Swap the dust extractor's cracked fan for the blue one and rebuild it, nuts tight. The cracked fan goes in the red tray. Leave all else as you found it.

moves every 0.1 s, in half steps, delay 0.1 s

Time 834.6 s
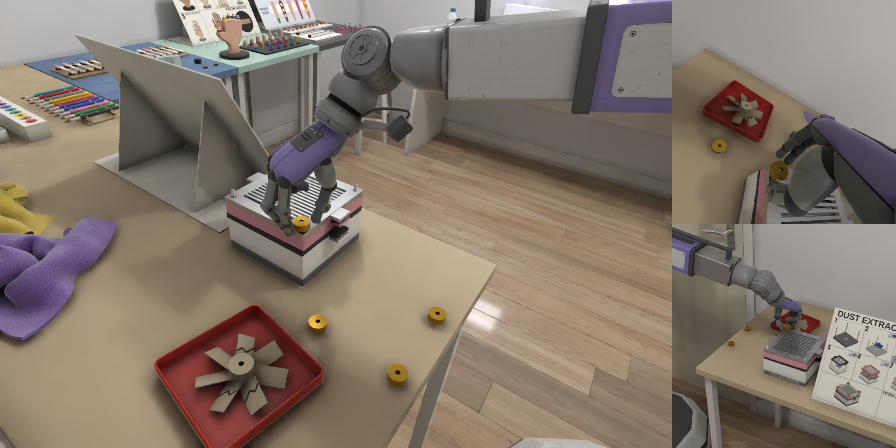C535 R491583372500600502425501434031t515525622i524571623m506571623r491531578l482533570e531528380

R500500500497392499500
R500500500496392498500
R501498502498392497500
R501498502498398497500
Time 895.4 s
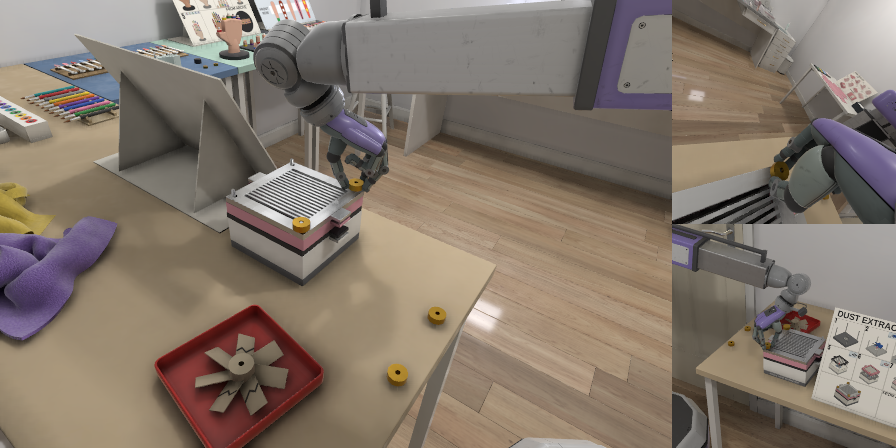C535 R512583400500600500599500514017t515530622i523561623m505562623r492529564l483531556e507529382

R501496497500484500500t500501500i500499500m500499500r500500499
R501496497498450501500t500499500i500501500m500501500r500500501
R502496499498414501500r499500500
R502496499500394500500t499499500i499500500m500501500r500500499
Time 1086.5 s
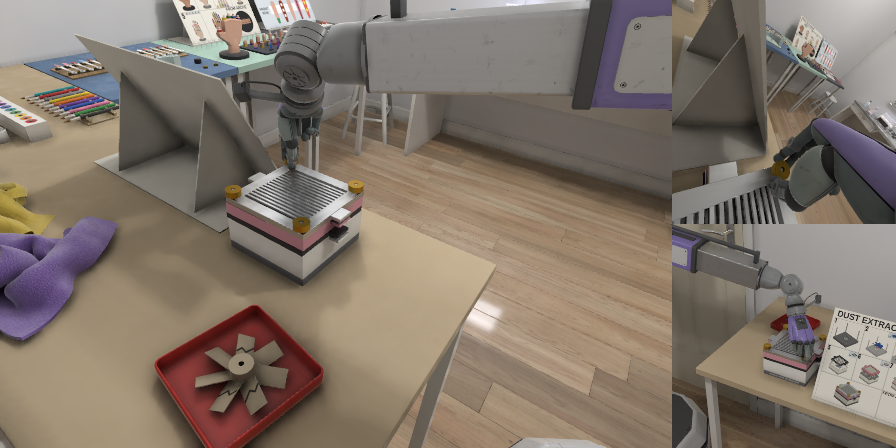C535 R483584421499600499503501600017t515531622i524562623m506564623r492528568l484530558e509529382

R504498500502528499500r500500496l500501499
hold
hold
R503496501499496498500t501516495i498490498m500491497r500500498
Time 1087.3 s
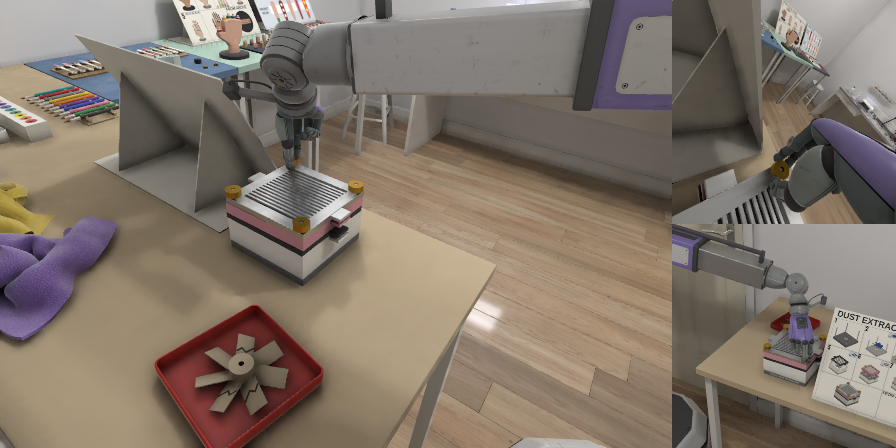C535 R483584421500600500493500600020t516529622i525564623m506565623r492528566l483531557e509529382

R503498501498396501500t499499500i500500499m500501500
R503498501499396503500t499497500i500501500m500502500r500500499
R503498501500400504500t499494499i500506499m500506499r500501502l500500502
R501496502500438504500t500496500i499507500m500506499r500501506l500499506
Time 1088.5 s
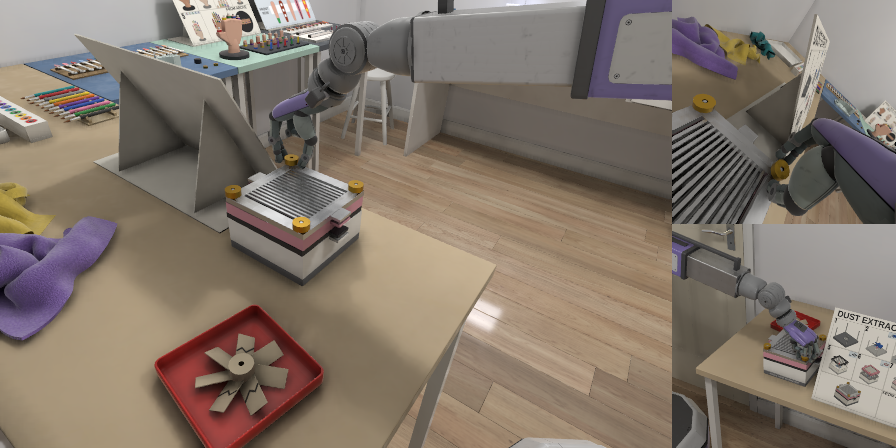C535 R483584421500600500415500553028t515526622i524569623m507570623r491531578l482532570e529529395

Rt500504500i500494500m500495500
Rt500504500i500494499m500495500
Rt500499500i500494499m500495500
Rt500505498i499497499m500498499r500500499l501500500
Rt501513496i498494499m499495498r501499496l501499497
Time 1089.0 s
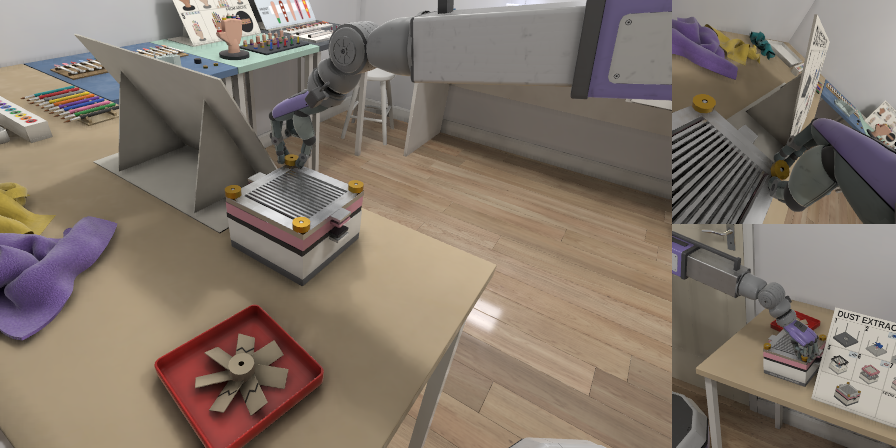C535 R483584421500600500415500553020t515528622i524563623m507564623r491531579l482532571e529529395

Rt502521492i498491498m499492496l502499496
Rt502521492i498490497m499491496r500499496
R503498501500522500500t502521492i498488497m500489496r500499496l502500496
R503498501500562500500r500499496l501499496
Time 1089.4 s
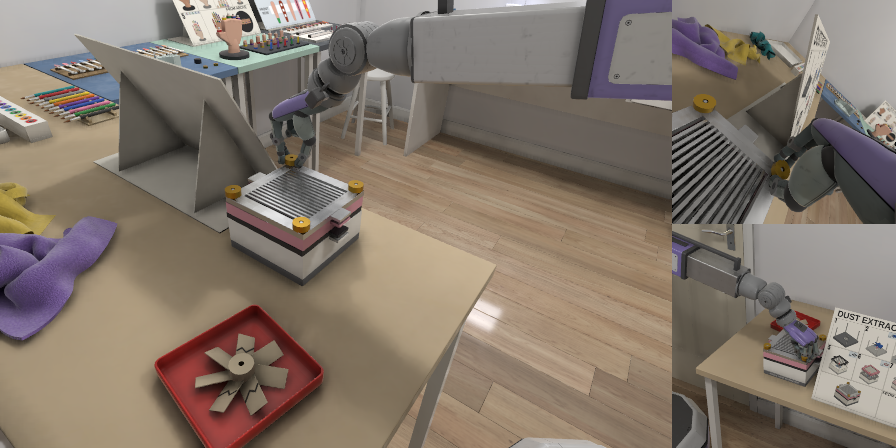C535 R483584420500600500418500558017t516531621i523562623m506564623r492530575l483531566e529529393

R502498499500590500500r500499496l501499496
R502498499502602499500t501519493r500499496l501499496
R503498501502606499500m499488495r500499496l501500496
R503498501502608499500r500499496
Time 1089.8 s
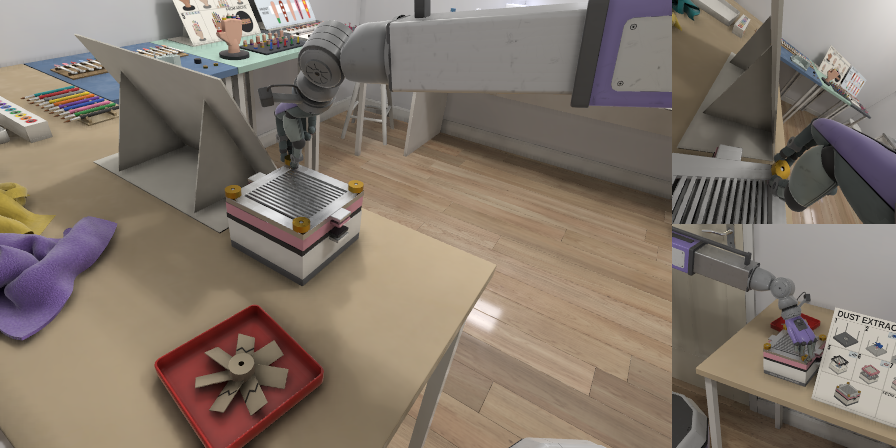C535 R483584420500600499466500594017t515532621i523562623m507564623r492529571l484530561e520529385

R503498501502588499500r500499496l500500498
R504498500501546497500
R504498500499514498500t502520492r500500497l500501498
hold
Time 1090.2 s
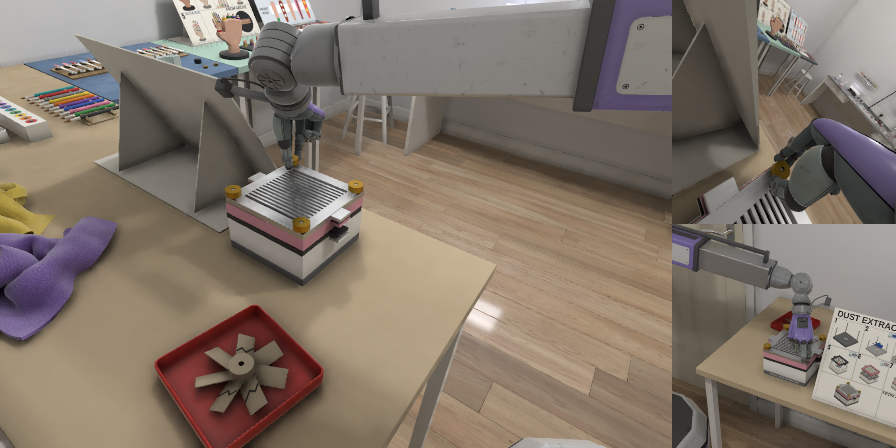C535 R483584421500600500516500599017t515531622i523562623m506564623r492528567l483530558e505529382

hold
R504496500500494500500t501511497i499494499m500494498
R504496500500484500500t500501500i500499500m500499500r500500501l500499501
R504496500500452500500t500499500i500501500m500501500
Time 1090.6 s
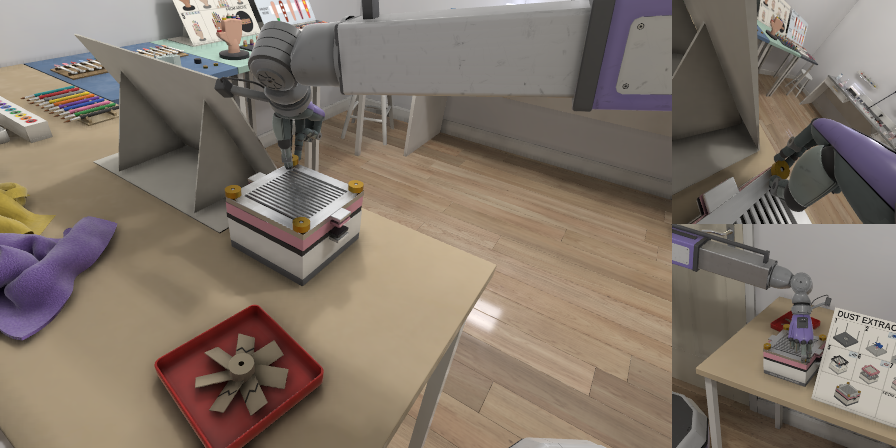C535 R483584421500600500512500599018t516530622i524563623m507564623r492528566l483531557e506529382

R503496498499418498500
R503498498498398501500t499500499i500501500m500501499
R503498501499394503500t499499500m500501500
R503498501499396503500t499496500i499503500m500505500
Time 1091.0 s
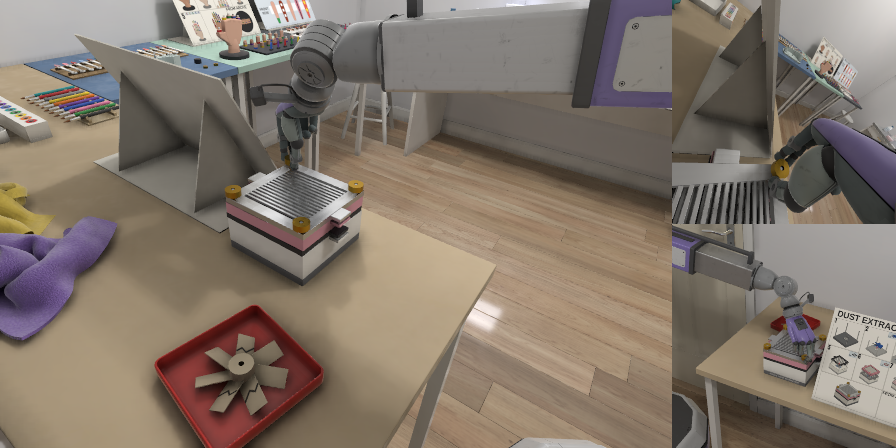C535 R483584420501600499456501590022t516529622i524566623m506566623r492528567l483530557e518529384

R500498500499404503500t500495500i499507499m500507500r500501504l500500502
R501496502500436504500i500508499m500506500r500501506l500501508
Rt500497500i500503499m500501500l500501507
Rr499502507l499501507
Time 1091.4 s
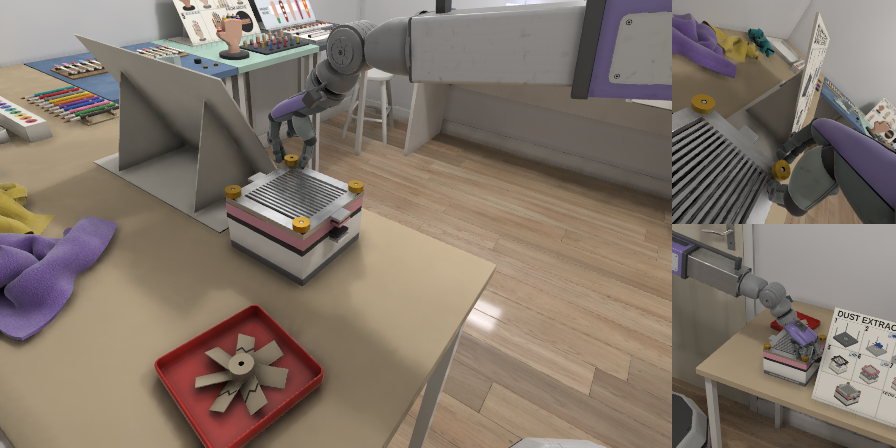C535 R483584420500600500415500553033t515525622i523573623m506573623r492529572l483531563e529529395

Ri500498500m500498500r499501503
Rt500502500i500501500r499502504l499501506
Rt500505500i501498500m500495500
Rt500504500m500495500
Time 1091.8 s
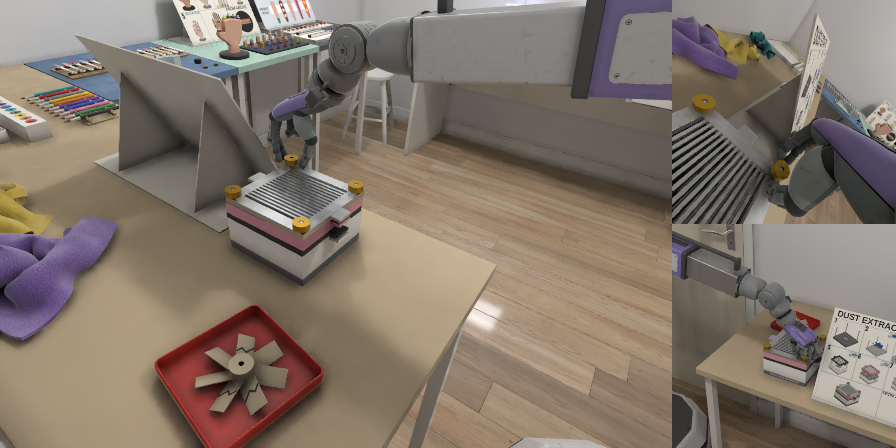C535 R483584421500600500415500553030t515526622i523572623m506570623r491531577l482532569e529529395

Rt500504500m500495500
Rt500503500i500498500m500495500
Rt500503500i500498500m500495500
Rt500499500m500499500
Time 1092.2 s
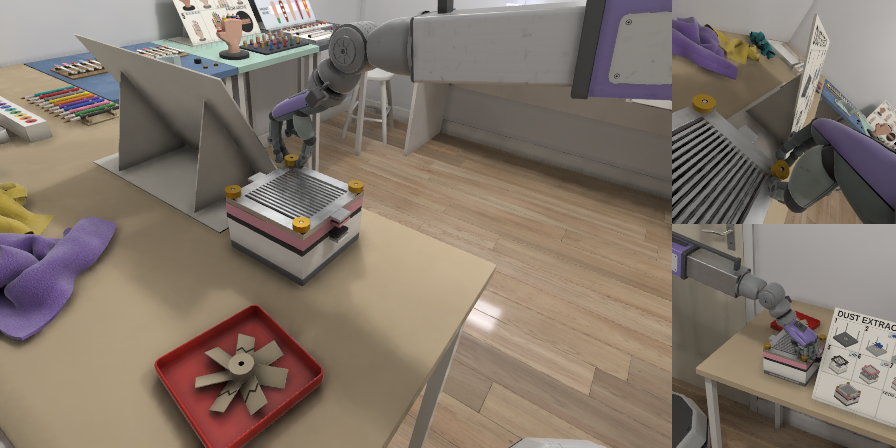C535 R483584421500600500415500553022t515529622i524568623m506564624r491531578l482532570e529529395

Ri500498500
hold
Ri500498500
Ri500498500
Ri500498500
Ri500498500
Ri500498500
Ri500497500
hold
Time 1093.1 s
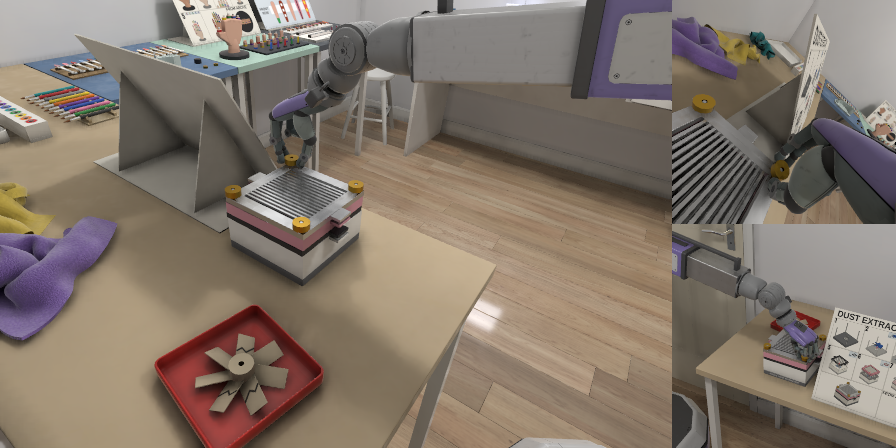C535 R483584421500600500415500553022t515528622i524564623m506565623r491531578l482532570e529529395

hold
Rt500507498i499499499m500495498r500500499l501500500
Rt501512496i499496499m500493497r500499496l502499496
Rt501509497i499497499m500494498
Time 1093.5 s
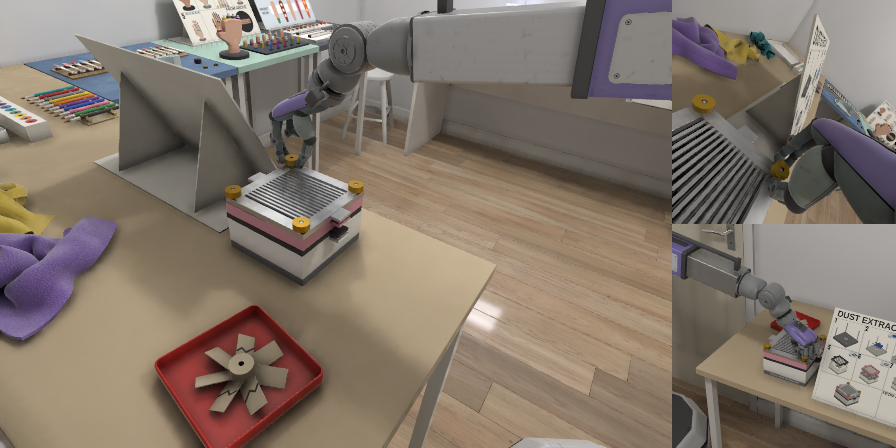C535 R483584421500600500415500553020t515529621i524563623m506564623r491531578l482532570e529529395

R502498499500506500500t501510497i499496499m499494498r500499496l502499496
R502498499500540500500t501512497i499495499m499493498r500499496l502500496
R502498499500578500500t501513496i499494499m499492497r500499496l501500496
R502498499502598499500t501515495i499493498m500490496r500499496l501499496
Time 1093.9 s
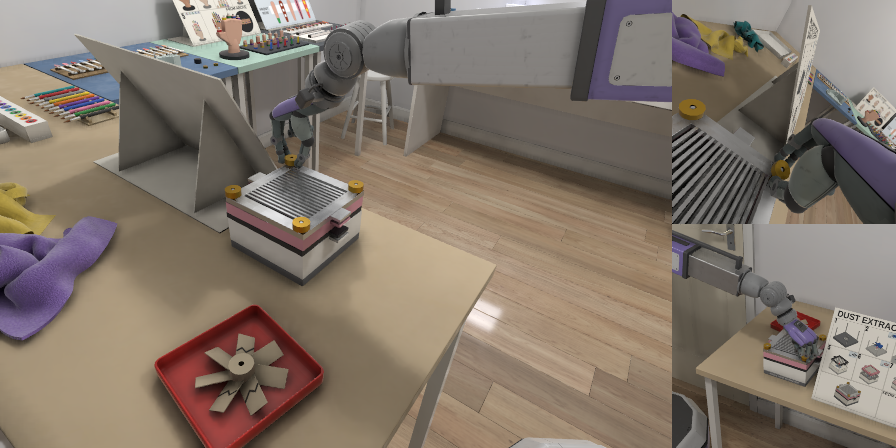C535 R483584420500600499427501569018t515531621i524563623m506564623r491530574l484531564e528529392

R503498501502606499500t502516495i499491498m500489496r500499496l500499496
R503498501502608499500t502517494i498490497m500488495r500499496
R503498501502604499500r500499496
R503498501502570499500r500499496l500501499
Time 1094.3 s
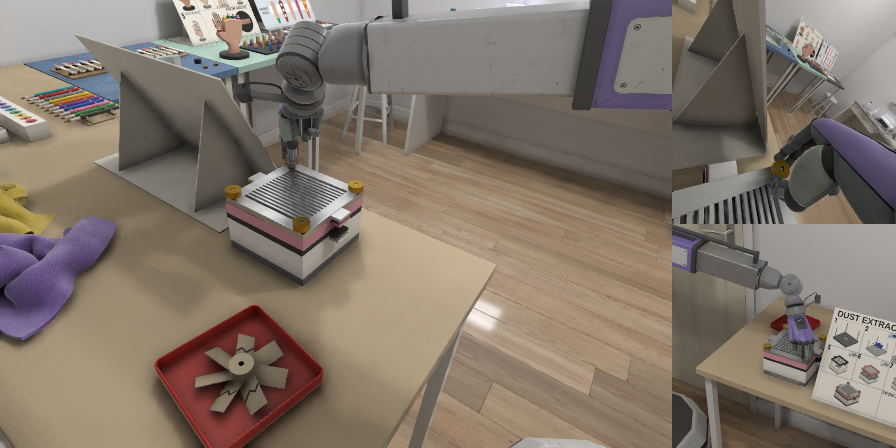C535 R483584421499600500504500600017t516531621i523563622m507564623r491529569l483530559e509529382

Rr500500496l501501499
hold
hold
R503496501499496498500t500510497i499495499m499493498l500501500
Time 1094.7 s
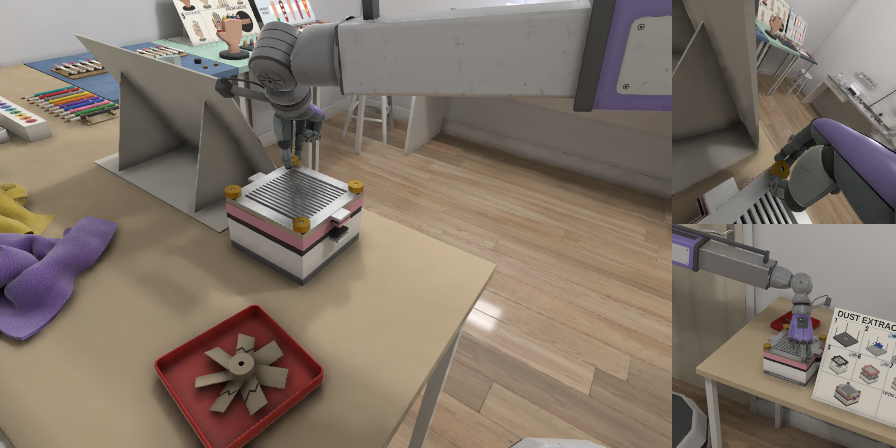C535 R483584421500600500515500599017t516531621i523563622m507564623r492529566l484531557e505530382

R503494501499486498500t500501500i500499500m500499500r500500501l500500501
R504496500500452500500t500499500i500501500m500501500l500500501
R504496500500418500500
R503498498498400501500t499500500i500501500m500501500
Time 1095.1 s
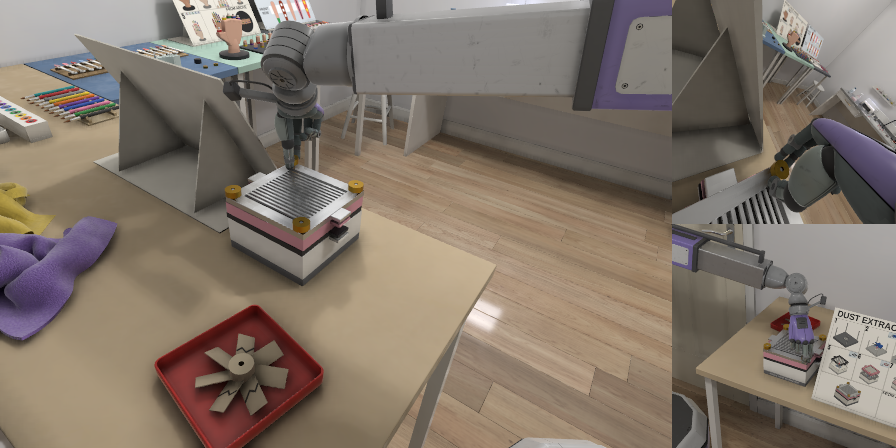C535 R483584421501600500483500598021t516529622i524565623m507565623r492529568l483531558e513529382

R502498499499398503500t499499500m500501500
R502498499499396503500t500496500i500502500m500504500r500500499
R501498502499402503500i500502499m501505499
R502496503500438504500
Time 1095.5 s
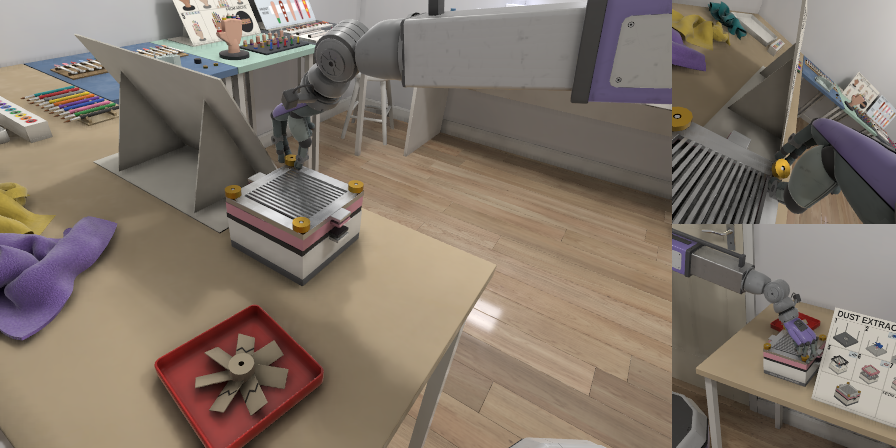C535 R483584420502600500427501568025t516527622i524567623m507568623r492529568l483531558e525529389

R501496502500474504500t500499500i500502500m500502500r500500503l499501504
Rt499499500r500502505l499500505
Rm499500500r500502506
Rt499501500i500502500m499498500r499502508l500501510
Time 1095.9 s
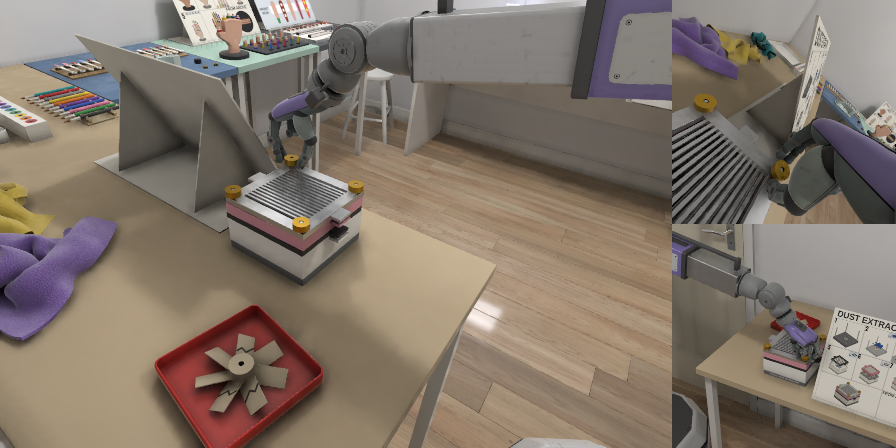C535 R483584420500600500415500552030t516525622i524569623m507571623r492529571l482531561e529529395

Rt500505500i500498500m500495500
Ri500497500
Ri500497500m500495500
Rt500499500i500497500m500495500
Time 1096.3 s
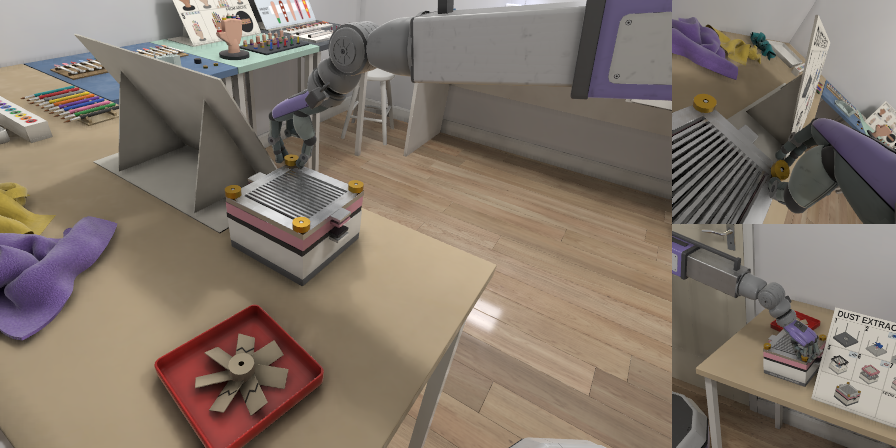C535 R483584421500600500415500552024t515529622i524568623m507567623r491531579l482532570e529529395

Ri500497500m500495500
Ri500497500m500499500
Ri500497500m500500499
Ri500497500
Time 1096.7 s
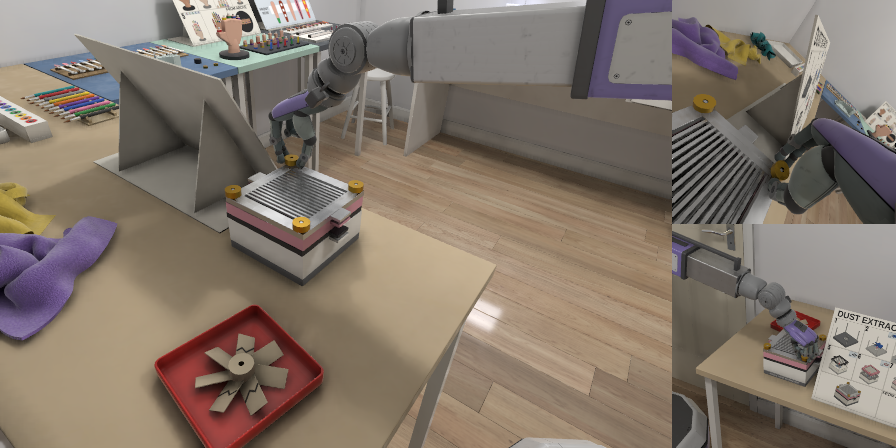C535 R483584421500600500415500552022t515527622i524564623m506565624r491531579l482532570e529529395

Ri500496500
R503498501t500505499i500499500m500497499
Rt501513497i499495499m499493498r501499496l500500498
Rt502518494i498492498m499490497l501499496
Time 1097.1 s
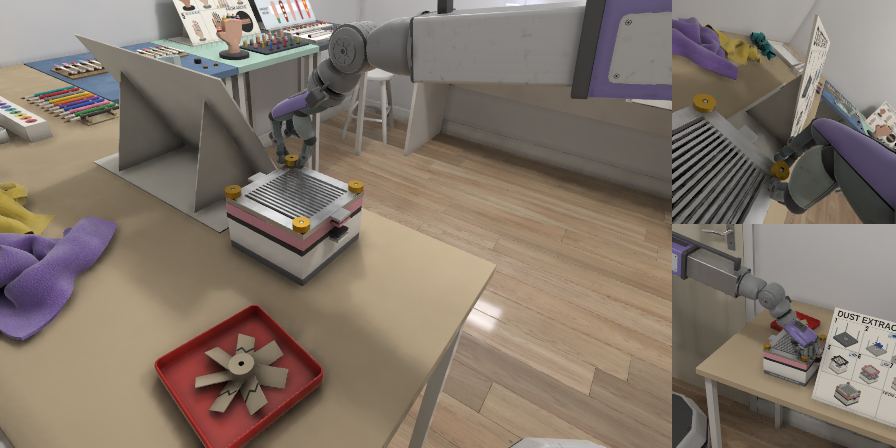C535 R483584421500600500415500552021t515528622i524563623m506564623r491531579l482532570e529529395

Rr501499496l502499496
R503498501500508500500t501518494i499490498m500490497r500499496l502500496
R503500501500542500500m500490496r500499496l501500496
R502500499499578498500m500489496r500499496l501499496
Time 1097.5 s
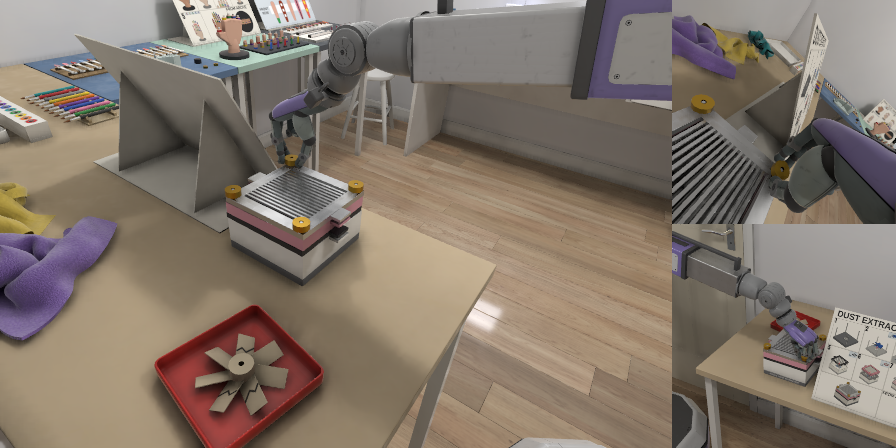C535 R483584421500600500418500557018t515530622i524563623m506563623r492530574l484531565e529529394

R502500499499600498500t502519493i498490497r500499496l500499496
R503500501502606499500t503519493m499487495r500499496l500499496
R504498500502608499500r500499496
R504498500502602499500r500499496l500501498
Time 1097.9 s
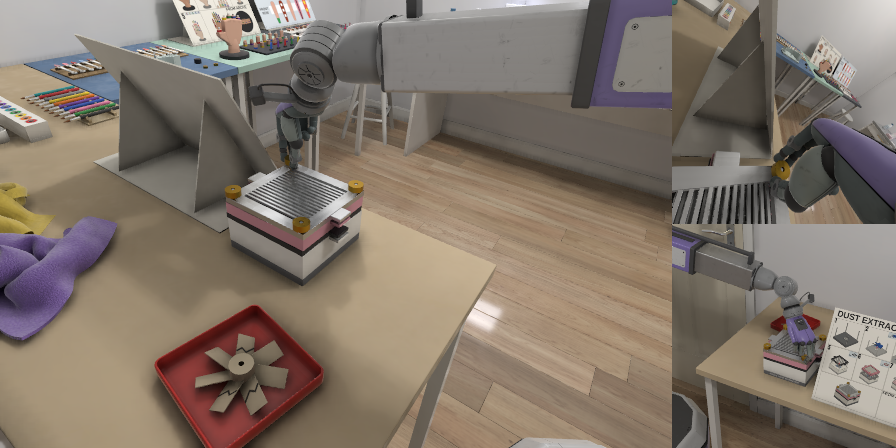C535 R483584421500600499485501599017t515531622i524562623m506563623r492528569l484530559e513529383

R503498501502570499500r500500496
hold
hold
Rm500488495r500500497l500500499
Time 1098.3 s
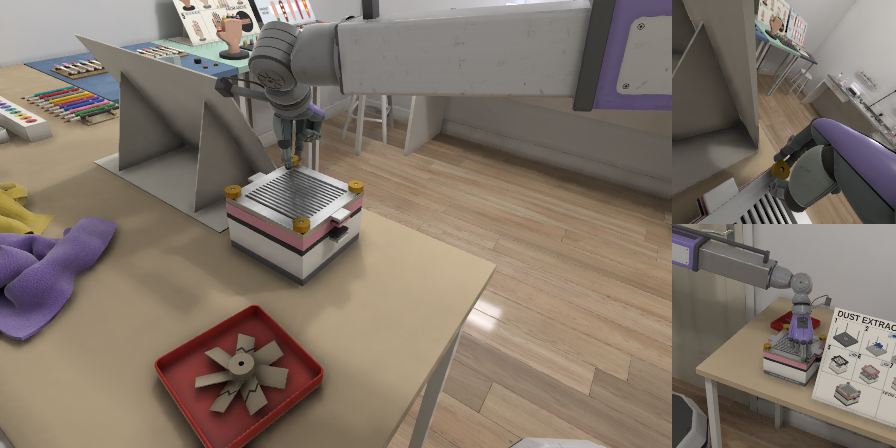C535 R483584421500600500515500599017t515531622i524562623m506563623r492528566l483531557e505529382

Rt501516494i498492498m500490496r500500498
R503498498500498500500t500506498i499497499m500496498r500500499l501500500
R503496498500490500500t500499500i500501500m499500500r500500501l500500501
R504496500500456500500m499500500
R504498500499418498500t500499500m499500500
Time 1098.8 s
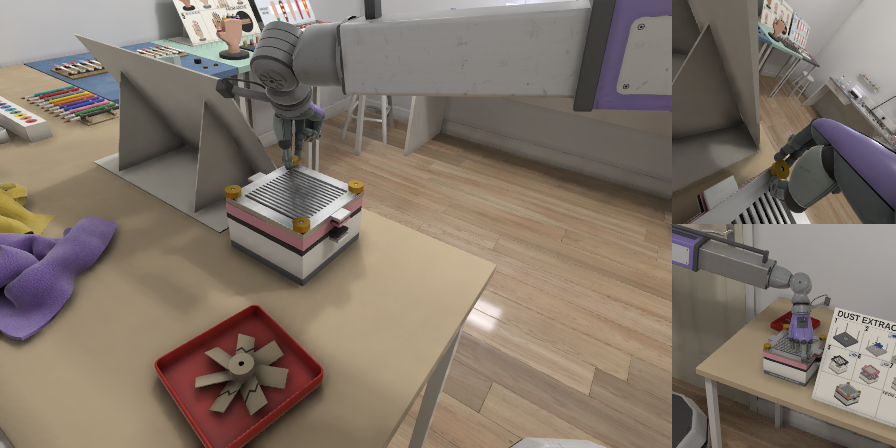C535 R483584421500600500509500600020t515529622i524564623m506565623r492528566l483531557e506529381

R502498499498400501500t500499500i500500499m500501500
R502498499498396501500t500497500i500501500m500503500
R502498499499394503500t500496500i500504500m501507499r500500503l500500503
R503498501500400504500i500506500m501506499r500500505l500500504
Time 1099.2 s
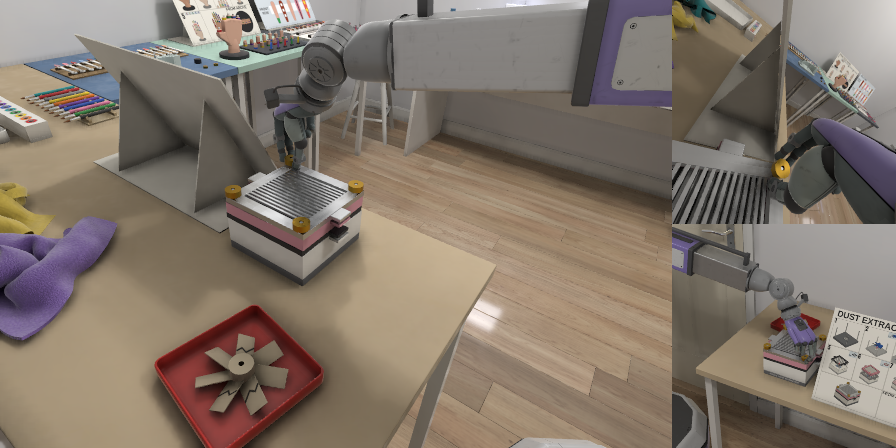C535 R483584420502600499442502581024t515527622i524566623m505567623r492528566l483531557e521529386

R502496503500434504500t499497500i500504500m501503499r499502508l500501509
R500496504500474504500r499502507l499501507
Rm500499500r499503506l499501507
Rr500501503l500500502
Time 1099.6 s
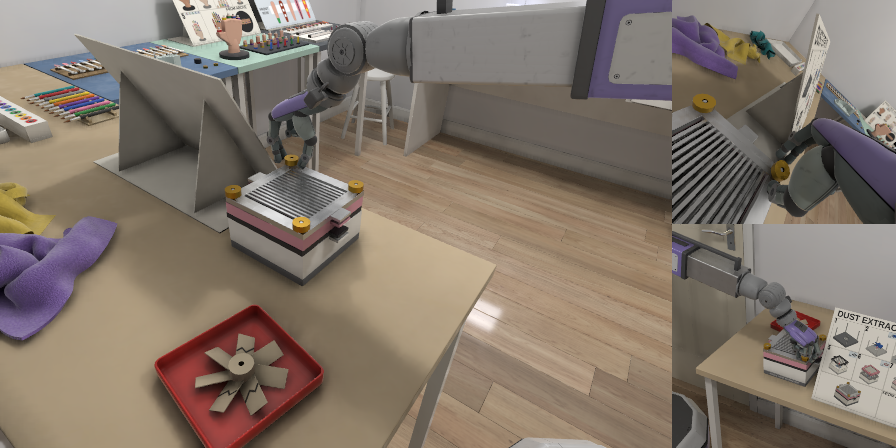C535 R483584421500600500415500553032t515524622i524571623m506571622r491530576l482532566e529529395

Rt500501500r500501502l500501505
Rt500504500i499496500m500497500
Rm500496500
Rt500504500i500496500m500496500
Rt500503500i500496500m500496500
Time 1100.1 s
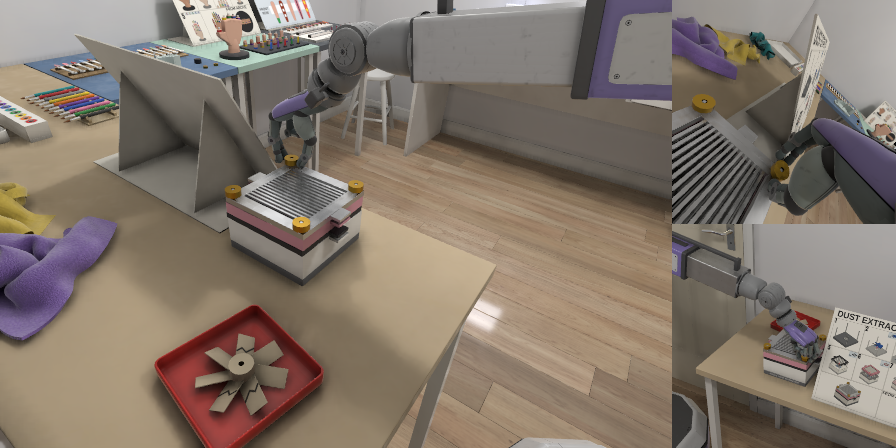C535 R483584421500600500415500553026t515527622i524568623m506569622r491531578l482532570e529529395

Rt500503500i500496500m500496500
Rt500499500i500496500m500496500
Ri500495499m500501500
Rt500503500i500499500m500499500
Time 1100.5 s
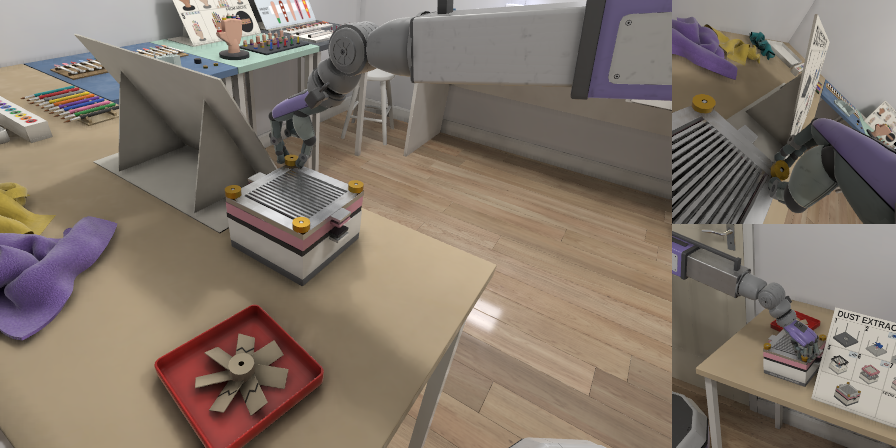C535 R483584421500600500415500553021t515528622i524564623m506565623r491531578l482532570e529529395

Rt501512497i499496499m500495498r500499497l501499498
Rt502516495i499494498m500492497r500499496l501499496
Rt501512496m500494497r500499496l502499496
R503498501500504500500t501513495i499493498m499493497r500499496l502499496
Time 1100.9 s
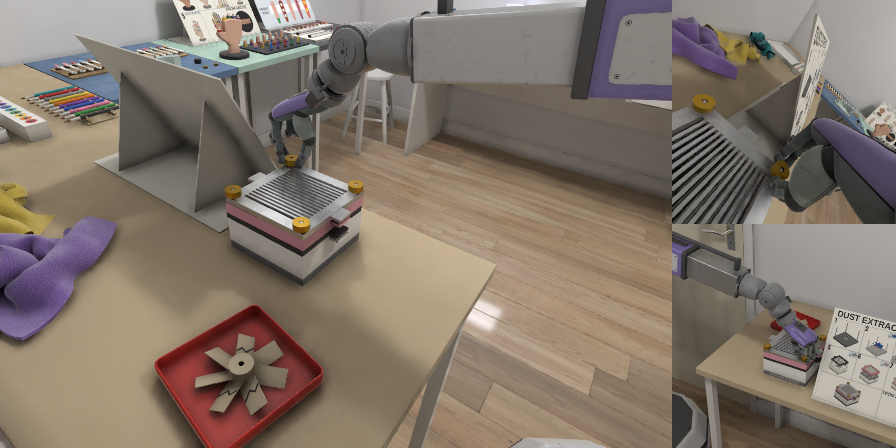C535 R483584421500600500415500553018t515530622i524563623m507564623r491531576l482531567e529529395

R502498499499536498500t501513496r500499496l502500496
R502498499499576498500r500499496l501499496
R502498499500600500500t502513496m500493498r500499496l501499496
R503498501503604501500t503515495i498491498m500491497r500499496l500499496
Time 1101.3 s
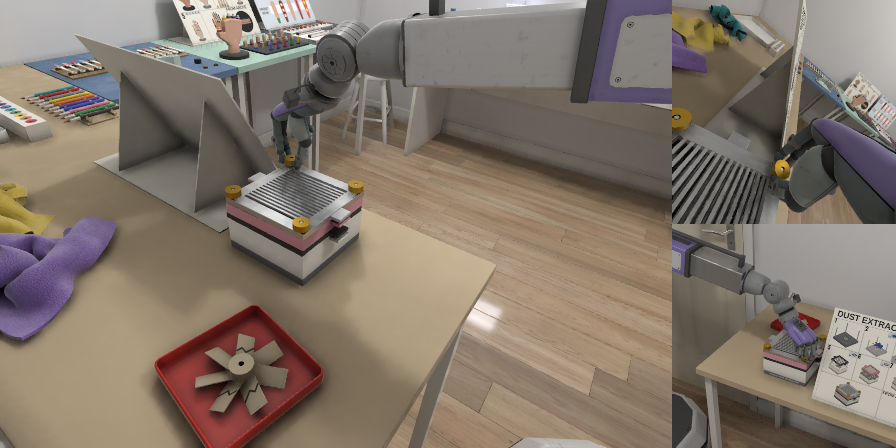C535 R483584420500600499447501585017t514531621i524563622m506564622r492529571l484530562e522529387

R503498501502606499500t503517494i498490498m500490497r500499496
R503498501502604499500t502518493i498489497m500490496r500499496
R502498499502574499500r500500496l500501499
Ri498489497r500500496l500501499
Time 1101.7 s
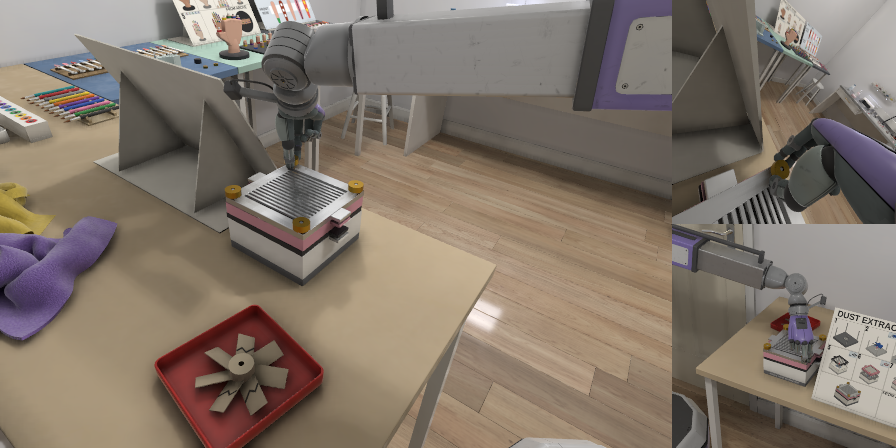C535 R483584421499600500509500600017t515531621i524563623m506564622r492528568l483530559e509529382

R503498501501506497500t502516494i498490497m500491496l500501499
Rt501512496i498492498m500493497r500500497
Rm500494498
R503496501500498500500t500505498i499497499m500497499r500500499
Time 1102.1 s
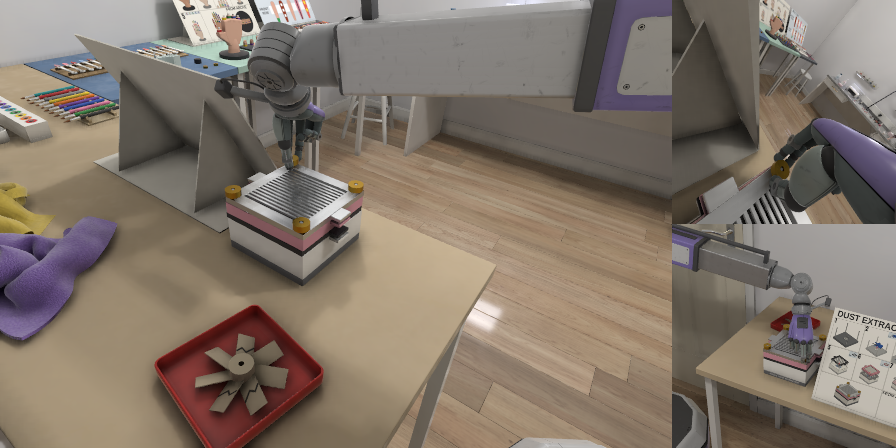C535 R483584421500600500515500599017t515531621i524563623m506564622r492528565l483531557e505530382

R503496501500492500500t500501500i501500500m499500500r500500501
R503496498498460501500t500499500i500501500m500501500
R503496498498422501500i500501500
R503496501498402501500t500499500i500501500m501501500
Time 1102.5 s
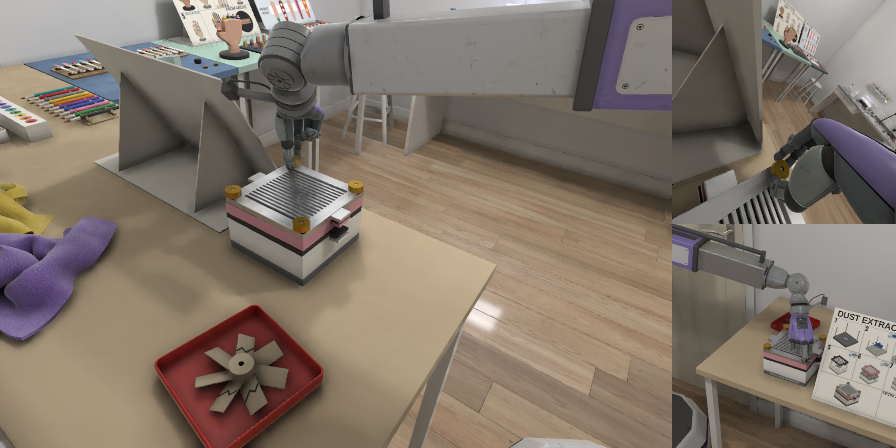C535 R483584421501600500495500600020t515530622i525565623m506566623r492528566l483531557e508529382

R503498501501396502500t500498500i500502500m500502500
R502500499499396503500t500496500i500504500m500504500
R503498501499400503500
R502496503500432504500i500502500
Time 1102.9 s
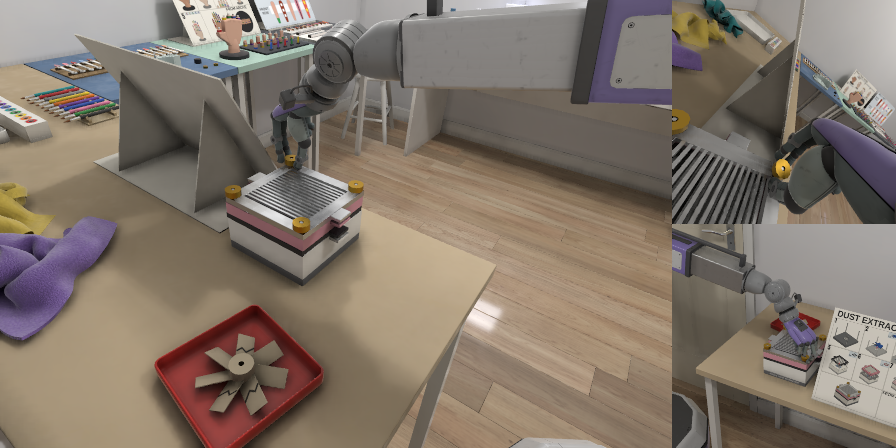C535 R483584420502600500428501570026t516528621i525568623m506569623r492528566l483531557e525529389

R502496503500472504500t499498500
Rr500500503l500500506
Rt500499500i499501500l500500505
Rt500501500i499500500m500499500r499503511l499502513
